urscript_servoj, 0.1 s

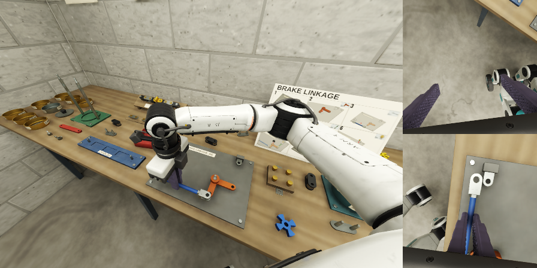R joints 83 16 -84 101 -96 96 34, 403 -16 840, 0 -1 -100, 77 -64 1, 11. L joints 138 75 -105 110 114 -115 39, 340 380 1056, 0 0 -100, 0 -100 0, 128. Torso joints 284. Base. Camera 151 -25 1262, 73 -22 -65, -29 -96 0
servoj([1.4483, 0.2821, -1.4669, 1.7601, -1.6775, 1.6713, 0.5947]) # right
rq_move(233) # right
servoj([2.4159, 1.3028, -1.8329, 1.9223, 1.9870, -2.0094, 0.6835]) # left
rq_move(0) # left
set_torso([0.284])
set_base([0.000, 0.000, 0.0000])

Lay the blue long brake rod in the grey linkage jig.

servoj([1.4374, 0.2872, -1.4693, 1.7601, -1.6844, 1.6596, 0.5913]) # right
rq_move(254) # right
servoj([2.4159, 1.3039, -1.8327, 1.9227, 1.9875, -2.0092, 0.6834]) # left
set_base([0.000, 0.000, 0.0003])
